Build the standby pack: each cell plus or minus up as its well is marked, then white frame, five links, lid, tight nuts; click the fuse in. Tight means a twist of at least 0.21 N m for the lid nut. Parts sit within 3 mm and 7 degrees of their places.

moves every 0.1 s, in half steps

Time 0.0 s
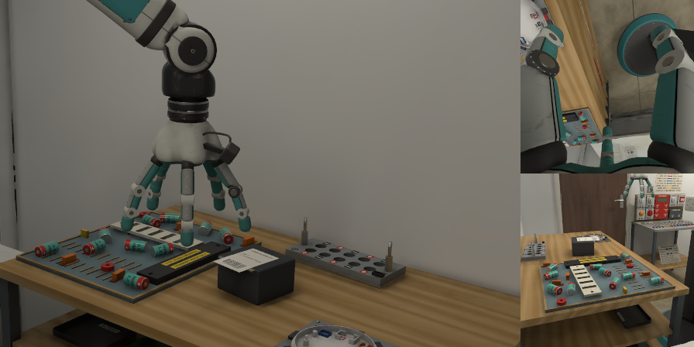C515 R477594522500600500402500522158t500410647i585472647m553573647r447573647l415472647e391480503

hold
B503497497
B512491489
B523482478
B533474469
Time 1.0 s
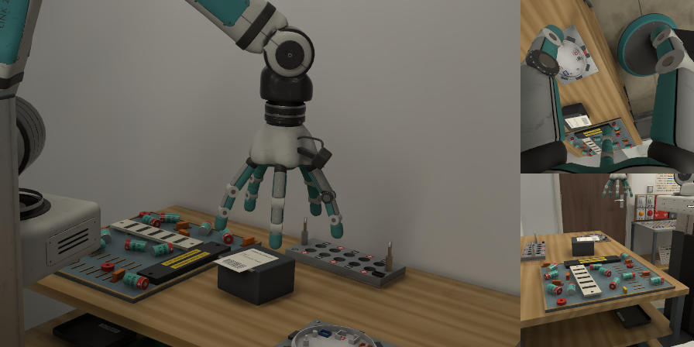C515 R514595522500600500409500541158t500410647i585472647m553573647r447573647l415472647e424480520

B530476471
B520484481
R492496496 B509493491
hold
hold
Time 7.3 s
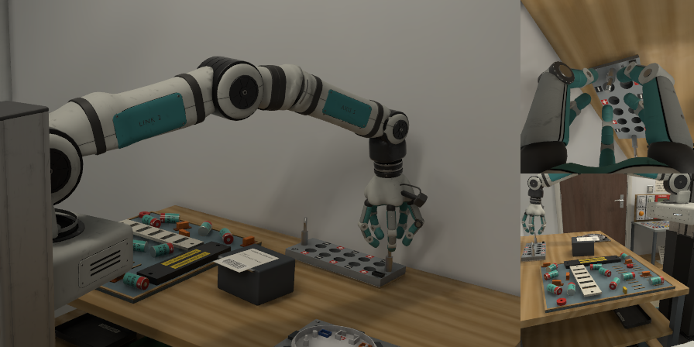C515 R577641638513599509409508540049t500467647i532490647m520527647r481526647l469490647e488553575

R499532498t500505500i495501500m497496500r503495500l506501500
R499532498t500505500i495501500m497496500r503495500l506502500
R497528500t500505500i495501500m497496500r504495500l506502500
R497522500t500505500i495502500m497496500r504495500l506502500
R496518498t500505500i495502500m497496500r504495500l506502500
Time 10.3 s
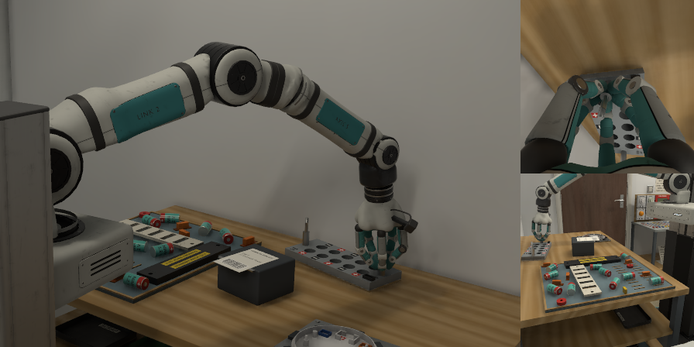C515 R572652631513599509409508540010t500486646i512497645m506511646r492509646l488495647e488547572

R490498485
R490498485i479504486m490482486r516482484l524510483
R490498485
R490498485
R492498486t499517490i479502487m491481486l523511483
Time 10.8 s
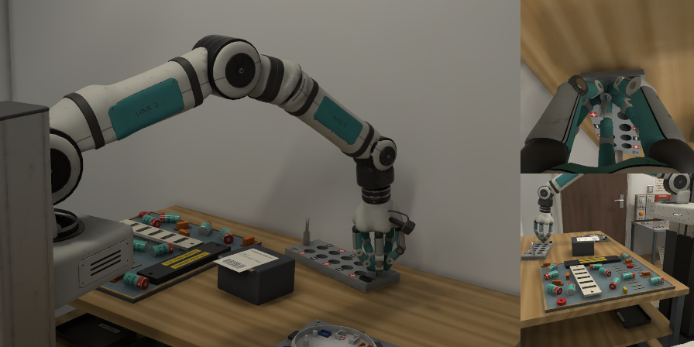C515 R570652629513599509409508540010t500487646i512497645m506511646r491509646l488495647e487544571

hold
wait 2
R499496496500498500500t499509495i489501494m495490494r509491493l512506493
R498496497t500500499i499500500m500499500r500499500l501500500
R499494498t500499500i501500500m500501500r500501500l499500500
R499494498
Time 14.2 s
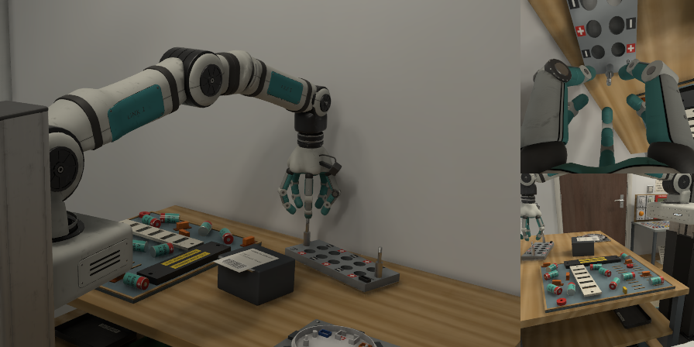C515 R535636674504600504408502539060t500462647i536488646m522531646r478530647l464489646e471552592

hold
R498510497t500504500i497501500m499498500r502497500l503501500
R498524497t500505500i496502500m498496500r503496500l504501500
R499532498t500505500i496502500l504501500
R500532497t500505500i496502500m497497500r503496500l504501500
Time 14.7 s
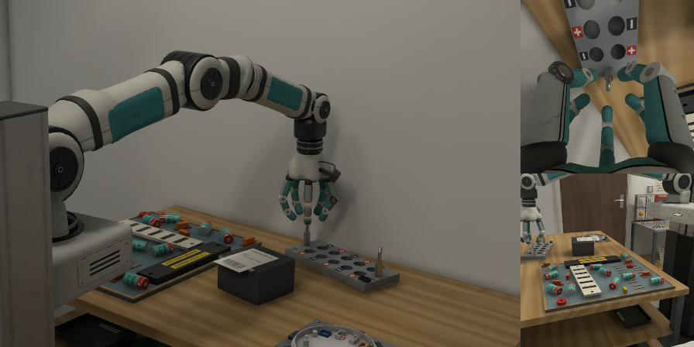C515 R535640674503600504408502539052t500467647i533489646m521528646r480527647l467489646e472554592

R500532497t500505500i496501500m497497500r503496500l504501500
R500532497t500505500i495501500m497497500r503496500l504501500
R499528498t500505500i495501500m498496500r503496500l504501500
R498522497t500505500i495501500m498496500r503496500l504502500
R498518497t500505500i495502500m498496500r503496500l504502500
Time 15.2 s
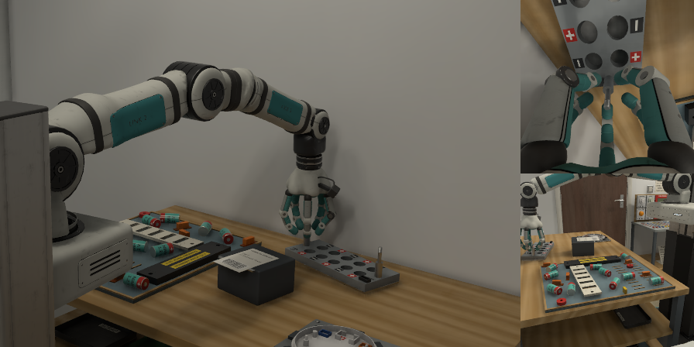C515 R535649673503600504408501539039t500474647i527491647m517524646r484522647l473491646e472558593

R499512498t500505500i495502500m497497500r503496500l504502500
R500508497t500505500i495502500m497497500r503496500l505501500
R500504497t500505500i495502500m497496500r503496500l505501500
R500502497t500505500i495502500m497496500r503496500l505501500
R498502497t500505500i495502500m497496500r503496500l505502500
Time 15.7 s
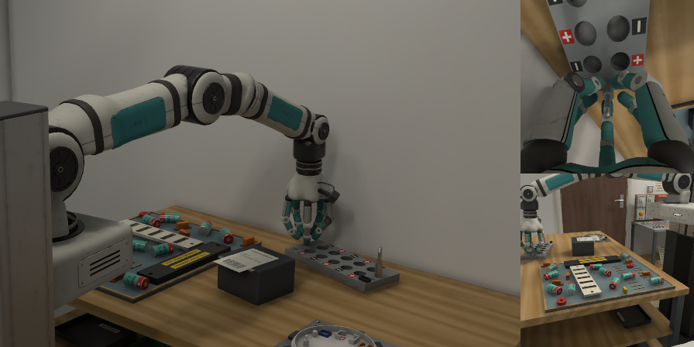C515 R535652674503600504408502539025t500482647i520494647m513519647r488516647l479493647e472560594

Rt500505500i495501500m497496500r503495500l505502500
R496498495t500505500i495501500m497496500r503495500l505502500
Rt500501500i495502500m497496500r503495500l505502500
R495498494i495502500m497496500r504495500l505502500
R493498491m497496500r501499499l506502500
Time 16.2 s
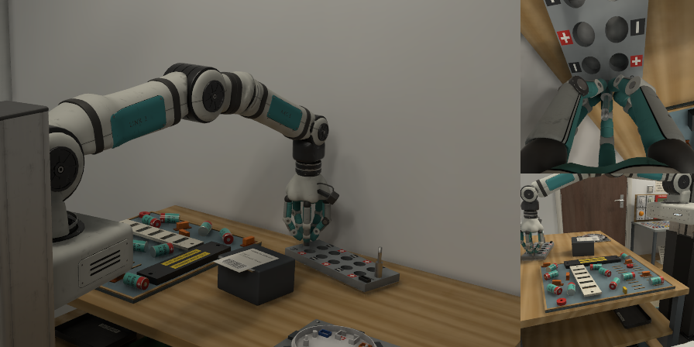C515 R535652673504600504408502539014t500485648i514496647m509513647r491511648l485495647e472558593

R492498486i500500499m497496500l501500499
R488500482t500501499m497495500
R485500478498500501500m497495500
R485500478m496495499
R484502477m496494501
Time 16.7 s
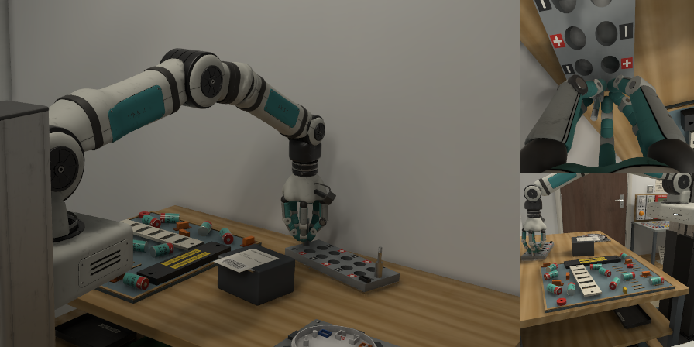C515 R532651670504600505408502539010t500485647i514495647m506508647r491511647l474492651e471551592

R483504475t500506497i492503496m494492495r506493495l520506491
R485502474t500513493i483506489m490486487r511485489l531508484
R486502476t500517490i477508484m487482480r515480484l538510478
R487502477m489484483
R489500480t500512492i480507486m489485485r512482485l534508479
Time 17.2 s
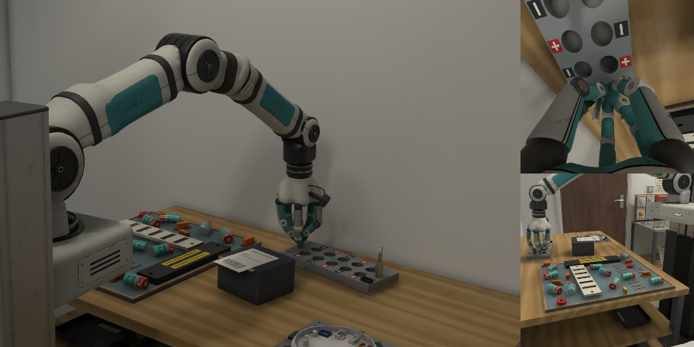C515 R529652666504600505408502539000t500491644i510496645m502502644r495510645l476495650e470545590

R494500482
hold
R498500491
Rl534506480
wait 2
R497500490
R496500485
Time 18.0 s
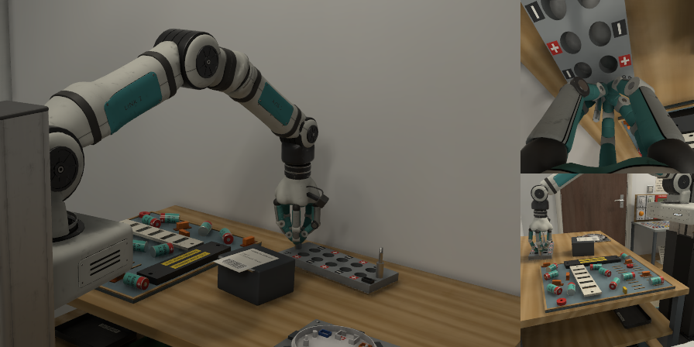C515 R528652665504600505408502539000t500491644i510496645m502502644r495510645l476496650e469543590

R495500484
R492500483
R493500485
R494500487
hold
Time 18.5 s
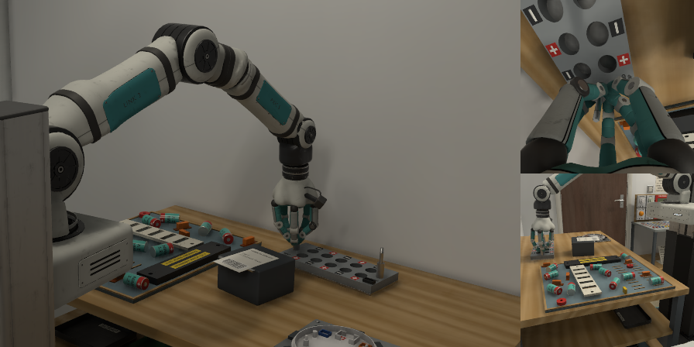C515 R527652663504600505408502539000t500491644i510496645m502502644r495510645l476496650e469540589

hold
hold
R501500494t500506497i490504494m494492494r506490494l518503492
R503500498t500501500i499500500m500499500r500499500l501500500
R504500499t500499500i501500500m500501500r499500500l499500500
R507502502r499500499
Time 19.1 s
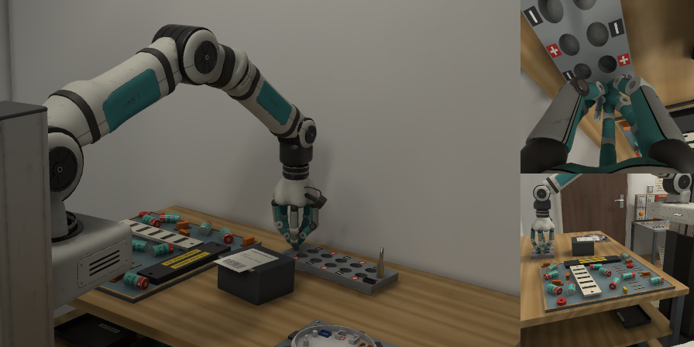C515 R527652663503600504408501539004t500489645i513495646m503504645r494513646l475496650e469541589

R507500505t500499499i499500499m500500499l500499499
R507496505i499500499m500501499r499499499l499499500
R508492507t500495500i503499499m502504499r496501499l496498500
R508486507t500489501i507498500m508513500r492505500l496497499
R504474505t500483502i511497501m511520500r488508500l496496498
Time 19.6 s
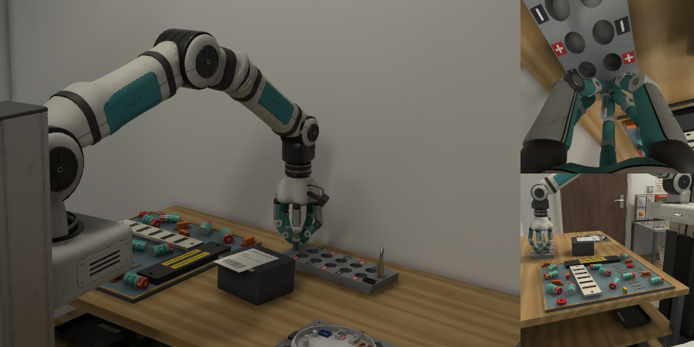C515 R528650664503600504408501539019t500481645i518494645m510511645r490517646l472494649e470543589

R500462500t500485502i513496501m513523499r486511500l495495498
R500452497t500488501i514496501m511516501r491510501l493495498
R500446497t500490501i513496501r494509501l491496499
R498442497t500493500i509498500m504504502r497506501
R489442496i505499500m501501501l497499500
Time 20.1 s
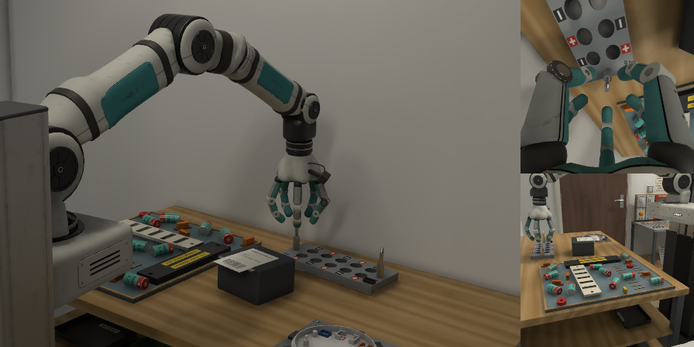C515 R528637664503600504408502539058t500463647i535489647m522531646r478530647l463488647e468537587

R463450489t500498500
R438466483t500499500l501500500
R434478481
R445488485
R470494491
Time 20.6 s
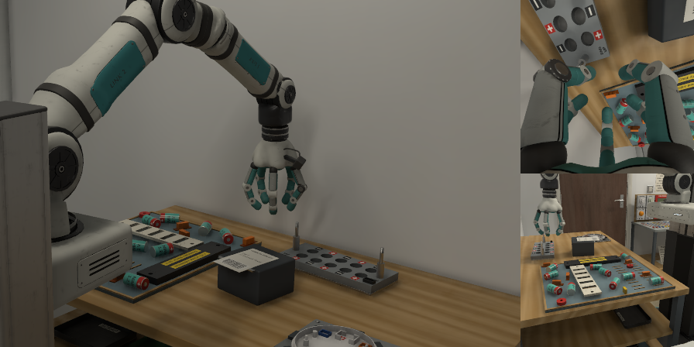C515 R514630661504600504408502539059t500462647i536488647m522531646r478531647l463488647e459523583

R491498495
hold
hold
Rm501500500
Rt500492502i511496503m505506502r496506502l490497503
Rt500476505i535488503m514520505r486520505l464488503
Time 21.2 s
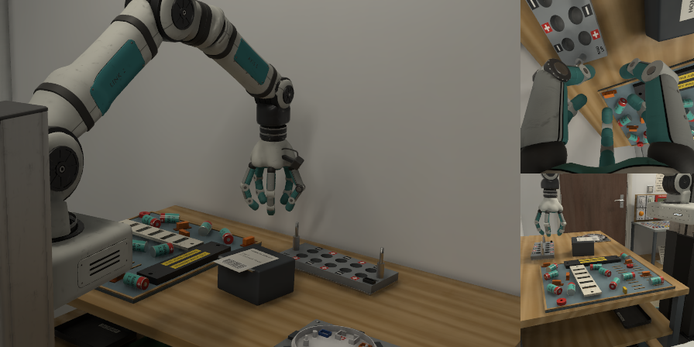C515 R513630661503600504408502539067t500458648i541487649m525533647r476533648l459487649e459522583

Rt500459503i561480492m524533503r477532503l439480492
Rt500460498i558481485m525534498r476532498l437479481
Rt500473496i539487484m518525495r482525495l457486480
Rt500484496i518494489
Ri510497492l491497493
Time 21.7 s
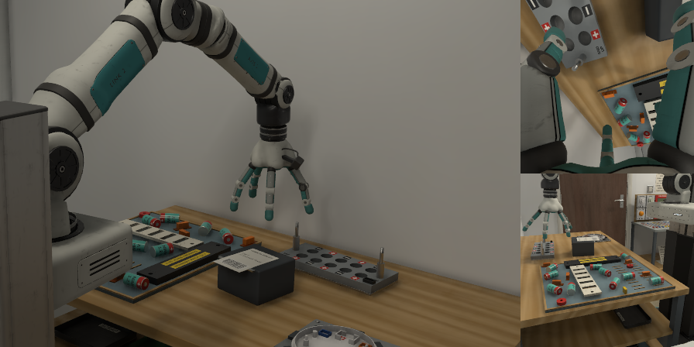C515 R513630661503600504408502539158t500410647i605466635m552572647r448571647l390464632e459522583

Ri508498494
R496498498t500503500i507498495m499499500r500499500
R473504498499498496500t500508500m497495500r503496500
R447510501498496491500t500510500m495493500r505493500
R436512502496496488500t500511500m494492500r506492500
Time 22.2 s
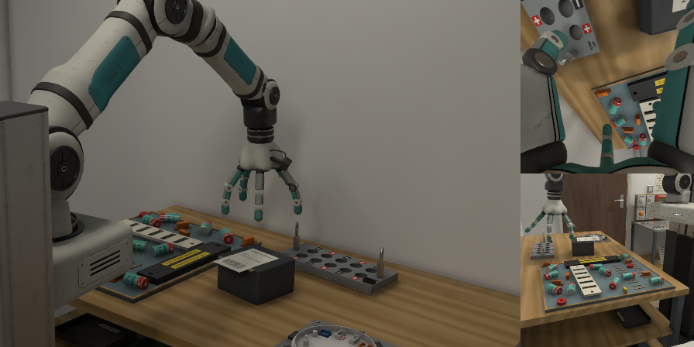C515 R506632661508600503407506537148t500418647i612464630m548566647r452566647l389464631e455520583

R436510502496496488500t500509500m494492500r506492500
R436512502497496490500t500507500m494491500r506492500
R437512501497496490500t500505500m493491500r506492500
R437512501495496491500t500505500m493491500r506492500
R437512501495496491500t500506500m493491500r506492500
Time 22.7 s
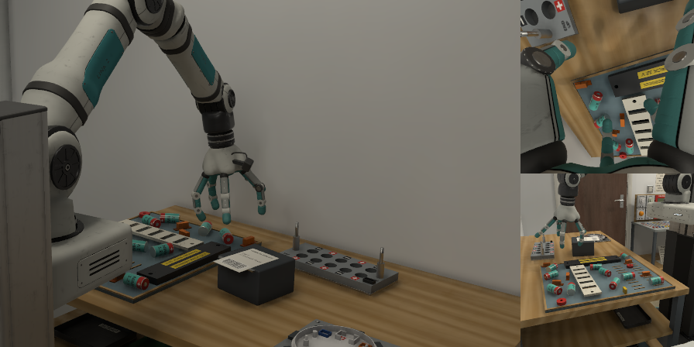C515 R488635662518598499407517533120t500429647i612464630m539553647r461554647l389464631e445516585

R437512501496496488500t500507500m493491500r506492500
R436512500496496488500t500508500m493490500r506491500
R436512500495496491500t500508500m493490500r506491500
R437512501495496491500t500508500m493490500r507491500
R439512500495496491500t500508500m493490500r507491500
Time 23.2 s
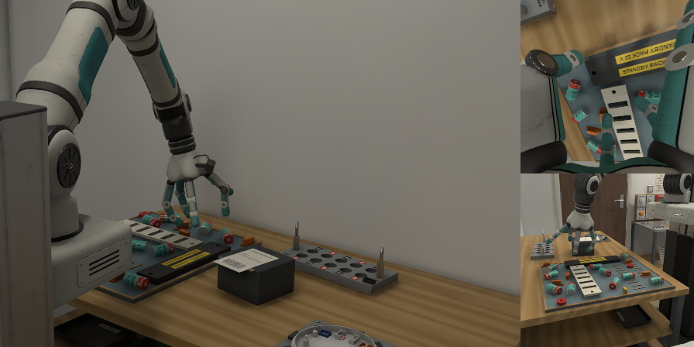C515 R471639663528596496408528529090t500441647i612464630m528539647r470542647l389464631e435515587

R437512501495496491500t500508500m493491500r507491500
R437514501495496491500t500509499m497496499r506491499
R437514501494496489500t500510499m498496499r504495499
R437512501494496489500t500511500m499498500r503496500
R437512501495496491500t500511500r501498500
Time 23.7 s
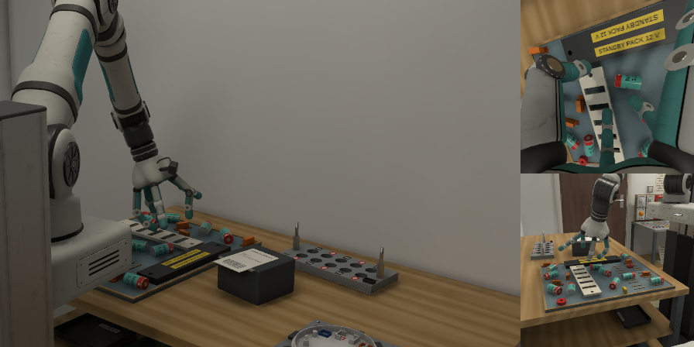C515 R454643664537592492411538524067t500455647i612464630m524532646r477532647l389464631e425518591

R439512500495496491500t500507498i500500499m496494498r505493498l499500499
R439512500495496491500t500501500i501500499m499500500r500499500
R439512500495498491500t500501500l498500498
R444510501495498491500t500509498i501499499m496495499r504495498l499500499
R467504500498498494500t500500501i503499497m501501500r499502500l498499498
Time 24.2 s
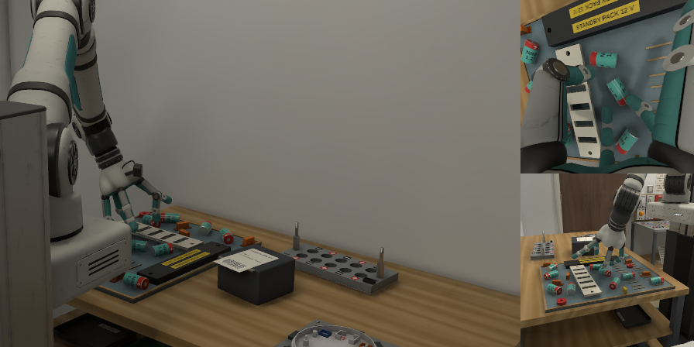C515 R438647665546588490414547519054t500464645i610464632m520529646r479528646l390465632e415522595

R490502497t500499501i503499497m501501501l496499496
Rl496499496
Ri503499497l497499497
Rm501501500l497499497
hold
R500508497
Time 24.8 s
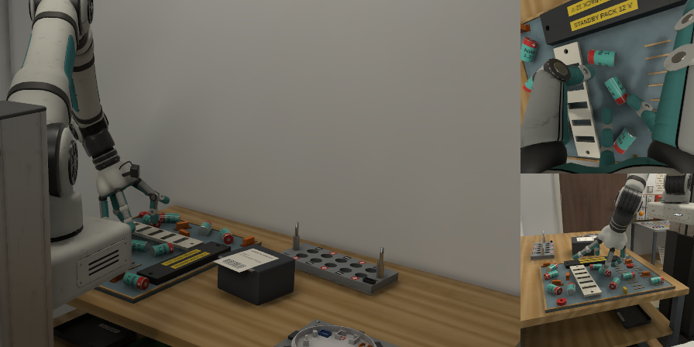C515 R437647665546588490414547519062t500461647i611464631m523531647r477532646l389464631e414523595

R503526495500498500500
R503536495
R502530496
R500520497
R500510497
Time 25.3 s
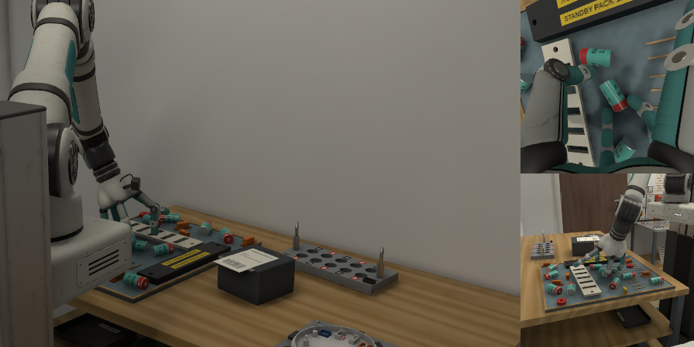C515 R438654664546588490414547519062t500461647i612464630m523532647r477532646l388464630e414527598

R500504497
hold
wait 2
R502500499t500504500i501500499m498497500r502498500l499499499
R500502497t500508500m496494500r504495500
R500502497t500510500m494492500r505492500
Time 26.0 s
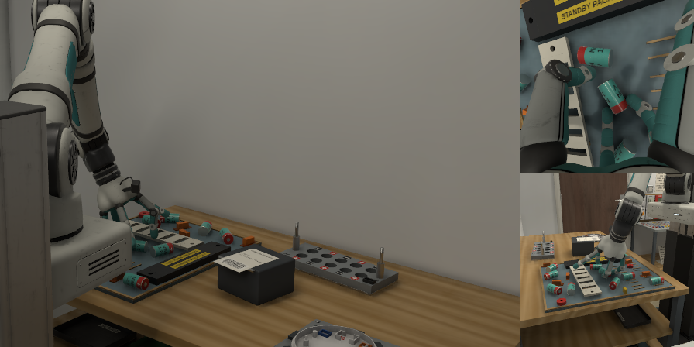C515 R438656664546588490414547519056t500465647i611464631m521529647r478530646l388464630e414527599

R500502497t500508500i502499498m493491500r506491500l499500499
Rt500506500m499500500r502497501
R503500498t500501499m498499499r501500499
R502496496t500503498i499500500m497498498r503499498l501500501
R500492497i496501503m496497498l503501503
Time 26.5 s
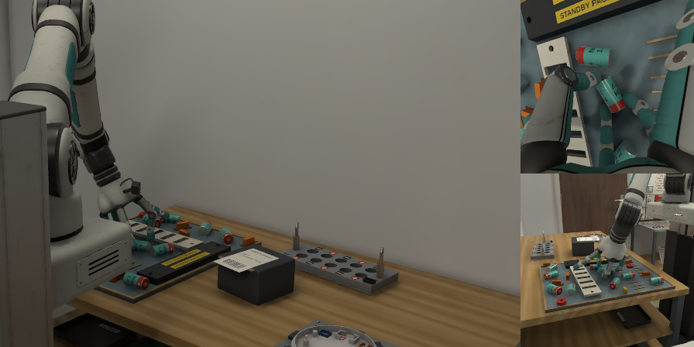C515 R438656664546588490414547519043t500473646i611464631m519524647r480524646l389464631e414528599

R500484497t500504499i495502504m496496498r504497499l505501504
R500474497i497501503r504498499l505502504
R500462497l504501503
R500454497i501500499l505502504
R502452499l505502504
